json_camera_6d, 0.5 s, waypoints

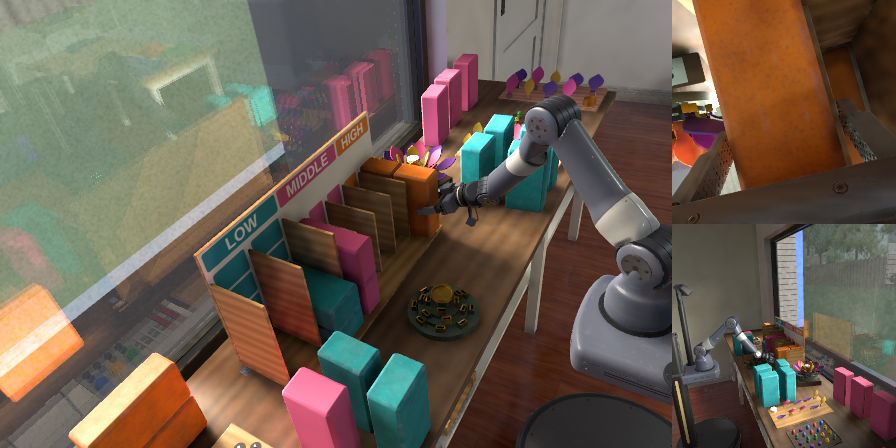R 293 -67 1625, -68 13 72, -55 57 -61, 89. Base. Camera 1094, -16 -79 -60
{"arm": {"position": [0.293, -0.067, 1.625], "rotation": [0.492, 0.810, 0.318, -0.547, 0.572, -0.611], "gripper": 0.089}, "base": [0.000, 0.000, 0.000]}

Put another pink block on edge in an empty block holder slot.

{"arm": {"position": [0.329, -0.073, 1.586], "rotation": [0.488, 0.816, 0.309, -0.556, 0.564, -0.611], "gripper": 0.089}, "base": [0.000, 0.000, 0.000]}
